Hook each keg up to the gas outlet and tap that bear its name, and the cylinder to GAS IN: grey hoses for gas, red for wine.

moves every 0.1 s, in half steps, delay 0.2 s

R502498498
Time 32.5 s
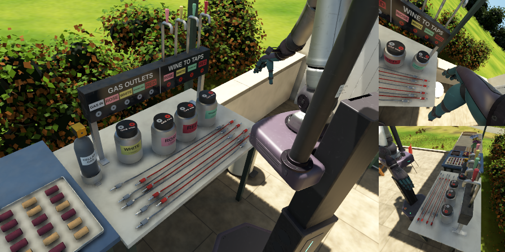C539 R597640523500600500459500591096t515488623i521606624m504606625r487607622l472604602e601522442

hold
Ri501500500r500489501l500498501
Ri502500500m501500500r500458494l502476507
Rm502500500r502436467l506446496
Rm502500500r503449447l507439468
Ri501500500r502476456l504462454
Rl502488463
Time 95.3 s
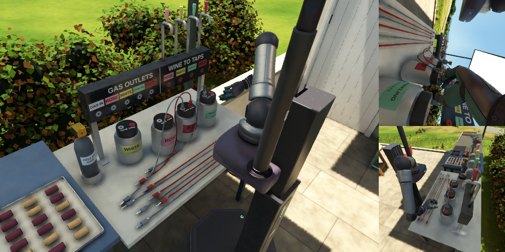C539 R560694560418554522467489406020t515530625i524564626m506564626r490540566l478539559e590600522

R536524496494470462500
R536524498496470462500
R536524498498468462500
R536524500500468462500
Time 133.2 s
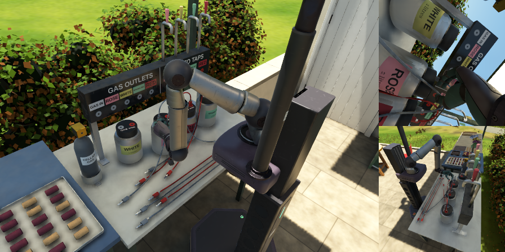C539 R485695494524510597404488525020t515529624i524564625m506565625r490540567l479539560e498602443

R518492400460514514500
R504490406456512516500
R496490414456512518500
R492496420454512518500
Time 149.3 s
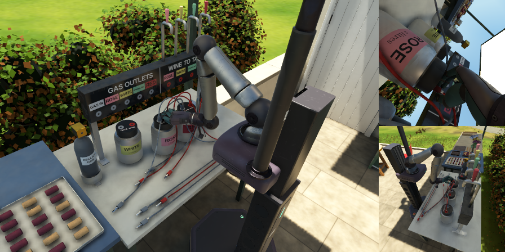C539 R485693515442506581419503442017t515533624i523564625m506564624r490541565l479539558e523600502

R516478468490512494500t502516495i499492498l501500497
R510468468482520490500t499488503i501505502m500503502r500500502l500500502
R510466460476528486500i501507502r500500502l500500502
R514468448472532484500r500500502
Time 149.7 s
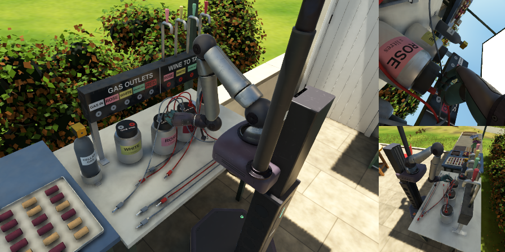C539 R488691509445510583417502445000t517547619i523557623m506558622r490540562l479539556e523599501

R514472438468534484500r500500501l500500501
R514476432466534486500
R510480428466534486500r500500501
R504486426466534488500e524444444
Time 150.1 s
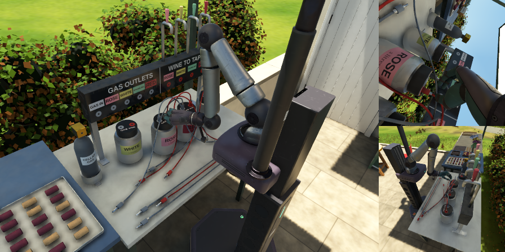C539 R490687500465530589407502462020t515529624i524564625m506564625r490540565l478539559e528583491

R496492424464534490500
R486498424464534492500
R478502422464534494500
R470508420464534496500
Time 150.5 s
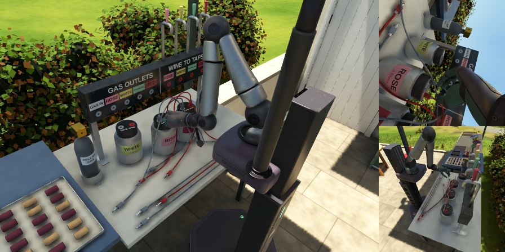C539 R491686489482547586402502478020t515529624i524564625m506564625r490540566l478539559e531576484

R464512420462536498500
R460516418462536500500e472514486
R456520418462536500500e464524494
R454524416464534502500e456534496
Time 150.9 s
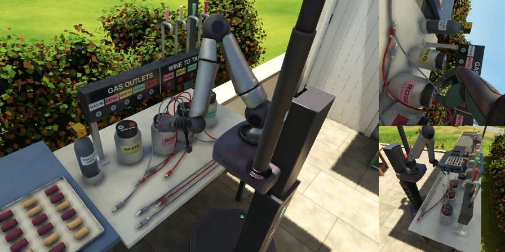C539 R486688476499564577400502497020t515529624i524564625m506564625r490540566l478539559e530574478

R452528416464534504500
R454532416464534508500
R454536416464534510500
R458542414464534510500
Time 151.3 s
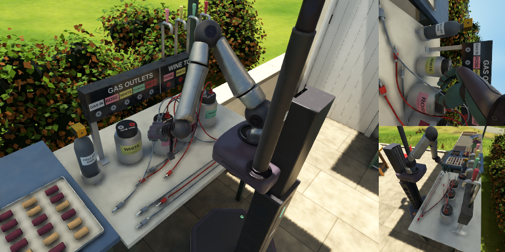C539 R477694460513580558402502519020t515529624i524564625m506564625r490540566l478539559e521580476

R460546412466534512500
R466550410466534514500
R472554410466534516500e442568480
R480558408468532518500e442574478
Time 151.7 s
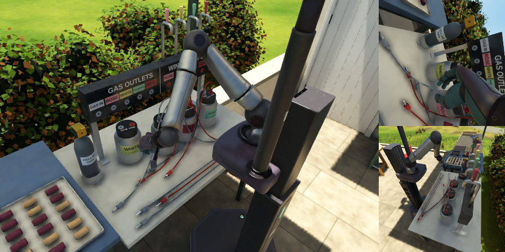C539 R471700447517590541407501536020t515529624i524564625m506564625r490540566l478539559e514587475

R486564406468532520500e444576470
R494572406468532520500
R500582408470534522500
R506592416470532524500
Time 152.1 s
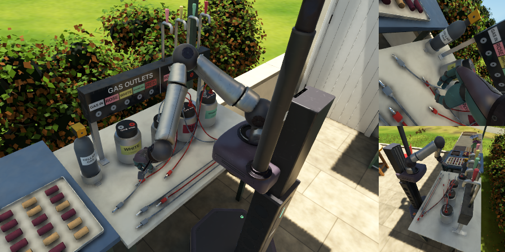C539 R467711430513597521415501552020t515529624i524564625m506564625r490540566l478539559e504598471

R510604424472532524500
R512606440476524522500
R510602460482516516500
R508578478490506512500
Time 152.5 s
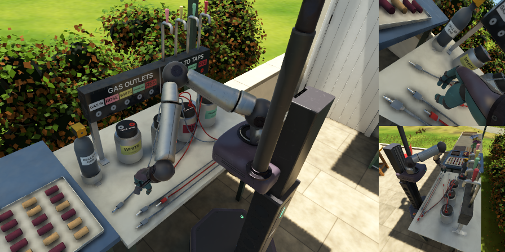C539 R467727416503600503426500567020t515529624i524564625m506564625r490540566l478539559e496613463

R506546490494502506500
hold
hold
hold
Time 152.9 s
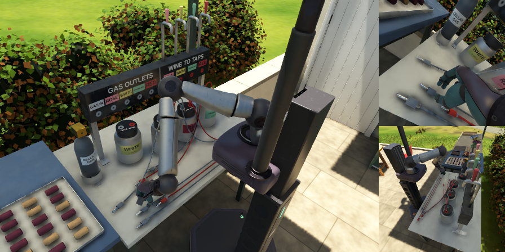C539 R467739412497600496429500571020t515529624i524564625m506564625r490540566l478539559e492625458

hold
R502512498500504500500e496520498
R504526498500508500500
R504536498
R502536498
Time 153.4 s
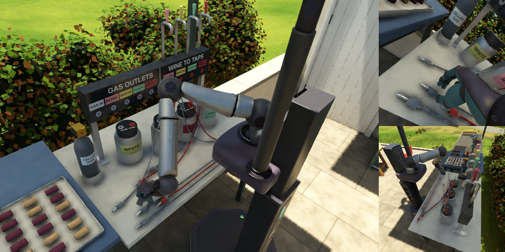C539 R467740412497600496430500571020t515529624i524564625m506564625r490540566l478539559e492626458

R502530498
R502524500
R502516500
R502510500
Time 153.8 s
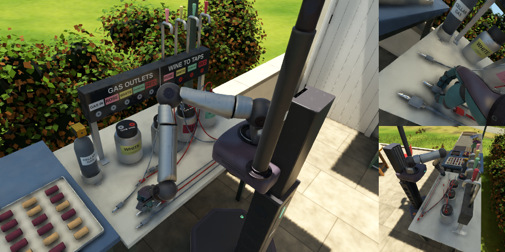C539 R467746411497600496432500573020t515529624i524564625m506564625r490540566l478539559e491631456

hold
hold
Rt500505500i500496500m500496500
hold
Ri500495500
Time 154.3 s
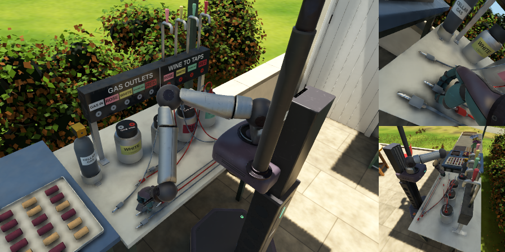C539 R467747411497600497432500573020t515529624i524564625m506563625r490540566l478539559e490633455

Rt500506500i500495500m500496500
Rt500501500i500500499m500496501
Ri500501499m500496500
Rt501510497i499495499m500498499
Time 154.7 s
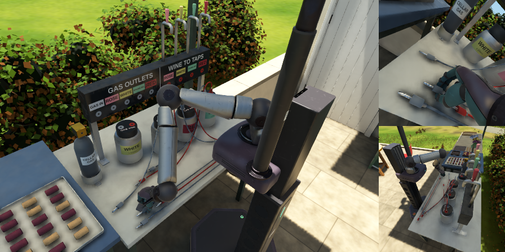C539 R467747411497600496432501573014t515531625i524560626m506560625r490540566l478539559e490632456

Rt502519494i499491498m500496497r500500497l501500498
Rt502525492i498489497m500493496
Rt502522492i498489496r500500497l501501497
Rr500500497
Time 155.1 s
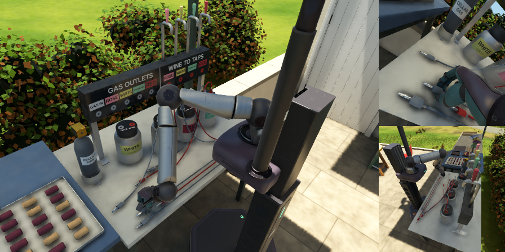C539 R467747411497600496432500573012t515532625i524559626m506558625r490540564l479539558e490633456

Rm499492496l501500498
Rr500500497l500500498
hold
Rr500501497l500500498
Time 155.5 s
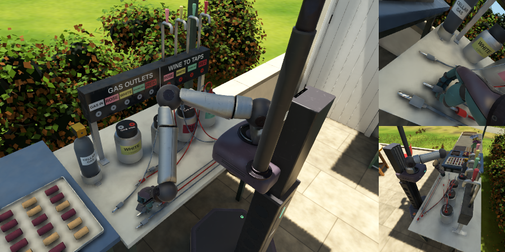C539 R467748411497600496432500573011t515533624i524559626m506558625r490540561l479540555e490633456

R502486502502500500500t503526490i498486495m500490495l500501498
R502458504504500498500t503527489m500489495r500501498l500501498
R498422510508498494500i497486495r500501498l500501498
R492394518514494488500t504528489
R484386530522490482500e520414520
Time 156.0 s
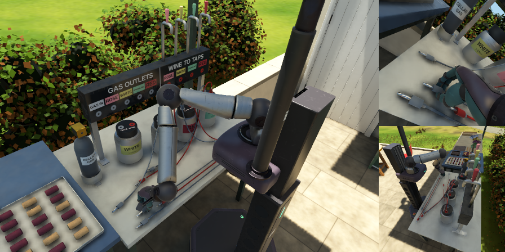C539 R467744411497600498432500573010t514533624i525559626m507558625r490541558l478541552e491628456

R478388542530486476500i497485494m499488494r499501499l500501499e522420518
R472400554534482474500
R468414562536480474500
R468426564538480474500
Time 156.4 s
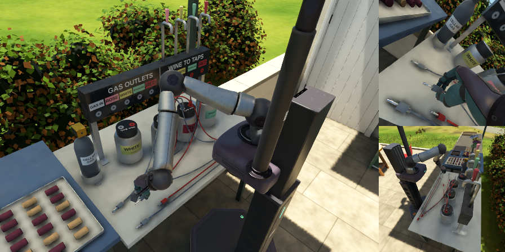C539 R465728416505600508428498570010t515534624i524560626m507558625r490542556l478541551e494617459

R466434566538480476500
R466438566538480478500
R466440568540480478500
R468440566540480480500
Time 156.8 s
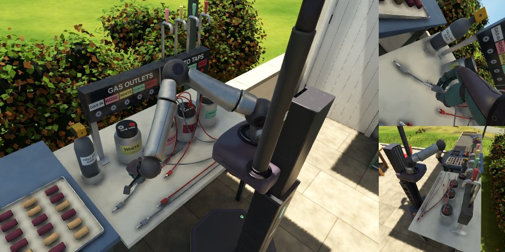C539 R460715427518594529420496560010t515534624i524559626m507558625r490542556l478542551e497608460

R468440566540478480500
R468440566542478482500
R468440566542478484500
R468442568542480486500
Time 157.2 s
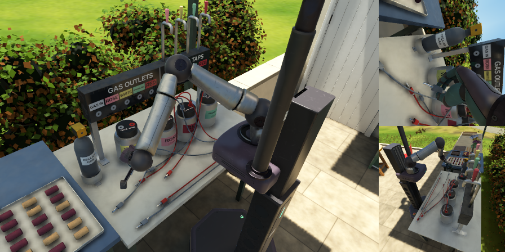C539 R454705439524582552413494549010t515534624i524559626m507558625r490542556l478542551e499603459

R470442568542480486500
R470442570542480488500
R472442570544478490500
R474444572544478490500
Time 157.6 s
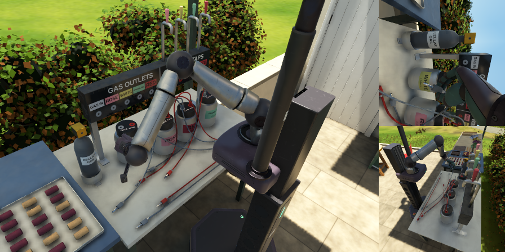C539 R449695451523565572407492537010t515534624i524559626m507558625r490542556l478542551e500599457

R474446574544478492500e508488502
R472452576544478492500
R470458580544478494500
R466470584544478496500
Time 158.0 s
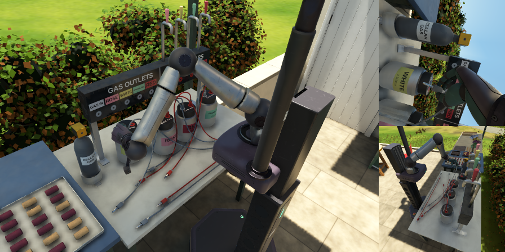C539 R443685464516544588403490523010t515534624i524559626m507558625r490542556l478542551e502596456

R458486588544480496500
R454506586538482498500
R452524576528486498500
R462528556518490500500
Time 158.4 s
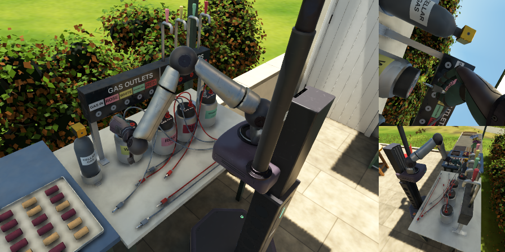C539 R436679480505518598401490507010t515534624i524560626m507558625r490542556l478542551e501598458

R478520532
hold
R498500504
hold
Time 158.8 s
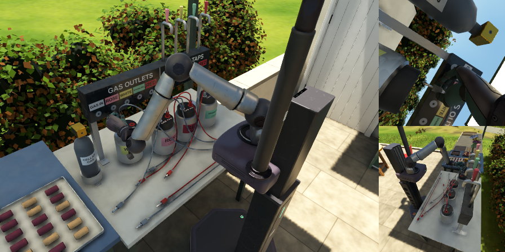C539 R429683488501508600401490501010t515534624i524560626m507558625r490542556l478542551e499603458

hold
R504506500502500500500
R504512500
R504518500
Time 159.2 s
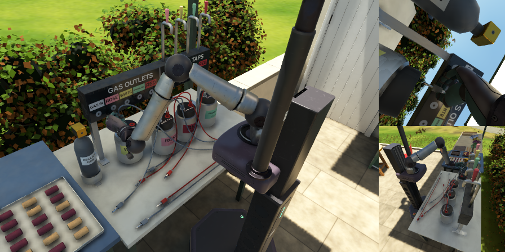C539 R429683489500507600401490501010t515534624i524560626m507558625r490542556l478542551e499604459

R502518500
R502516500
R502514500
R504510502
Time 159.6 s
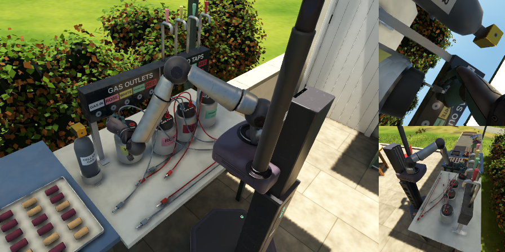C539 R429685489500506600401490501010t515534624i524560626m507558625r490542556l478542551e498606458

hold
hold
hold
R502500500
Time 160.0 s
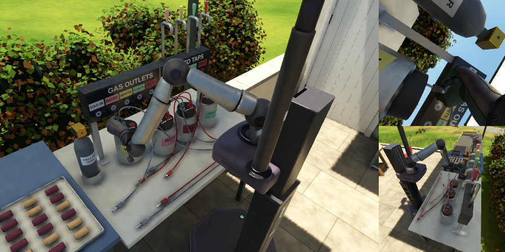C539 R429688489500506600401490501010t515534624i524559626m507558625r490542556l478542551e497607458

R502504498
R502508498
R504514498
R504518498500500502500
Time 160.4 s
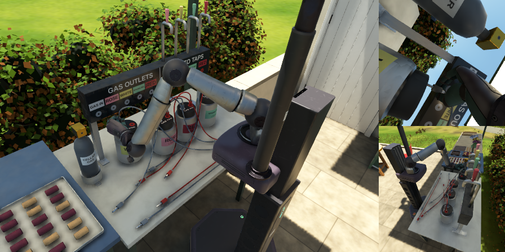C539 R429688489500506600401490501010t515534624i524559626m507558625r490542556l478542551e497608458

R504520498
R504524498500500502500
R504528500500500504500
R504526500
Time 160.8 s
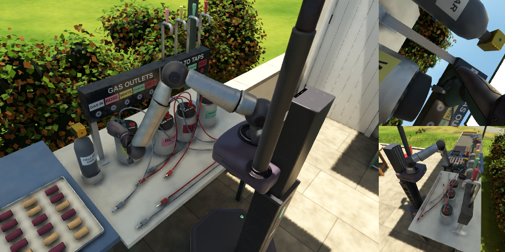C539 R429691489500506600401489501010t514534624i524560626m506558625r490542556l478542551e496610458

R506530498498500504500
R506532498
R506534500
R506526500
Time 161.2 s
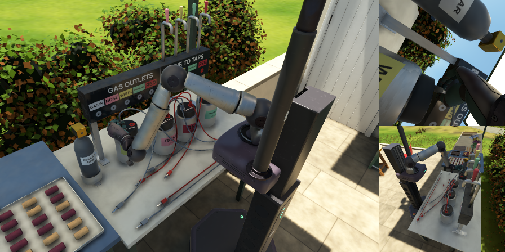C539 R429693489500505600401485501010t512534624i524559626m506559625r490542556l478542551e495613457

hold
hold
R504502500e502498508
R504490500
R504488500
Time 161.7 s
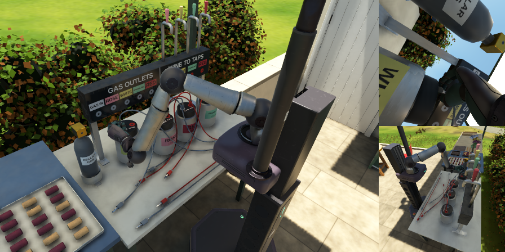C539 R429695489500505600401484501010t513534624i524559626m506559625r490542556l478542551e494615457

hold
Rt503525490i498486495m499489495r500501500
Rt503527490i497485495m499488495
Rt503528488i497485494m499488494
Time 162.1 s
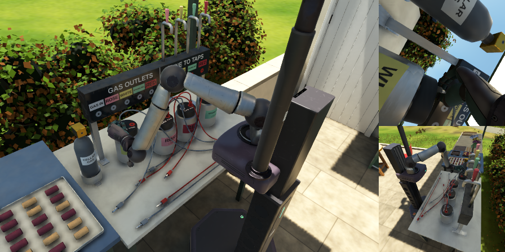C539 R429694489500507600401486501010t515534624i524559626m507558625r490542556l478542551e495614458

hold
R502494500t503525490i497486495m499489495l500499501
R502496500t501513495i498494497m499496497r500498503l501498502
R502498500t500499499i499503499m499505500r500497506l501499505
Rt500494500i500506499m500507500r500498509l501498505
Rt499494500i499506500m499508501
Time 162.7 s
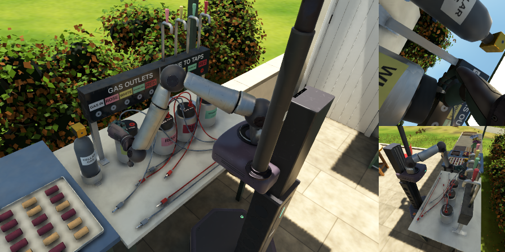C539 R429694488500507600401486501011t515533624i525560626m507558625r490543557l478541552e495614458

Rt499495500m500505500r500500504l500500502
Rt500498500m500501500l500500502
Ri501500500r500500501
Rt500501500i500499500l501499502
